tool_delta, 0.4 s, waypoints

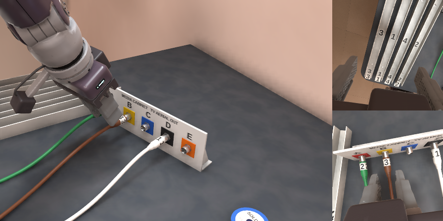R -76 367 572, 32 86 39, 77 0 -64, 27. L -283 196 710, 0 100 0, 68 0 -73, 94. Camera 437, 4 53 85, 100 -7 0

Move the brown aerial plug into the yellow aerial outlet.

R505500446500500500500 L500500500500500500500
